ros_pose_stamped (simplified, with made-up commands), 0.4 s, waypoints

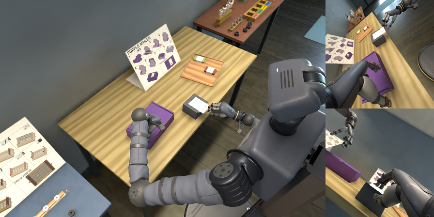R 417 -256 81, 79 29 -54, 51 19 84, 20, tips 15 30 125, 24 64 125, 6 64 126, -10 40 66, -21 39 59. L 516 123 173, -4 17 -98, -23 96 17, 90, tips 15 6 124, 23 -99 126, 6 -99 125, -10 -40 66, -21 -39 60. Base. Camera 40 546 1161, 43 -45 -78, -72 -69 0
right_pose: {position: {x: 0.4169, y: -0.2565, z: 0.0809}, orientation: {x: 0.504, y: 0.719, z: 0.392, w: 0.275}}
right_gripper: {position: 0.0198}
right_thumb: {thumb_x: 0.0151, thumb_y: 0.0295, thumb_z: 0.1246}
right_index: {index_x: 0.0239, index_y: 0.0642, index_z: 0.1255}
right_middle: {middle_x: 0.0059, middle_y: 0.0644, middle_z: 0.1255}
right_ring: {ring_x: -0.0099, ring_y: 0.0404, ring_z: 0.0663}
right_little: {little_x: -0.0209, little_y: 0.0389, little_z: 0.0593}
left_pose: {position: {x: 0.5161, y: 0.1233, z: 0.1729}, orientation: {x: 0.116, y: -0.989, z: -0.086, w: 0.012}}
left_gripper: {position: 0.0896}
left_thumb: {thumb_x: 0.0151, thumb_y: 0.0055, thumb_z: 0.1244}
left_index: {index_x: 0.0235, index_y: -0.0990, index_z: 0.1256}
left_middle: {middle_x: 0.0064, middle_y: -0.0991, middle_z: 0.1255}
left_ring: {ring_x: -0.0101, ring_y: -0.0397, ring_z: 0.0661}
left_little: {little_x: -0.0213, little_y: -0.0391, little_z: 0.0597}
base: {forward: 0.0000, left: 0.0000, turn_left: 0.000}

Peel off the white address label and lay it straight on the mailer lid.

right_pose: {position: {x: 0.4493, y: -0.2564, z: 0.0801}, orientation: {x: 0.502, y: 0.717, z: 0.396, w: 0.278}}
right_gripper: {position: 0.0193}
right_thumb: {thumb_x: 0.0149, thumb_y: 0.0294, thumb_z: 0.1249}
right_index: {index_x: 0.0234, index_y: 0.0635, index_z: 0.1250}
right_middle: {middle_x: 0.0059, middle_y: 0.0637, middle_z: 0.1251}
right_ring: {ring_x: -0.0099, ring_y: 0.0404, ring_z: 0.0667}
right_little: {little_x: -0.0206, little_y: 0.0389, little_z: 0.0592}
left_pose: {position: {x: 0.5158, y: 0.1227, z: 0.1730}, orientation: {x: 0.116, y: -0.989, z: -0.086, w: 0.012}}
left_gripper: {position: 0.0893}
left_thumb: {thumb_x: 0.0154, thumb_y: 0.0056, thumb_z: 0.1251}
left_middle: {middle_x: 0.0064, middle_y: -0.0990, middle_z: 0.1254}
left_ring: {ring_x: -0.0101, ring_y: -0.0402, ring_z: 0.0664}
left_little: {little_x: -0.0210, little_y: -0.0392, little_z: 0.0596}
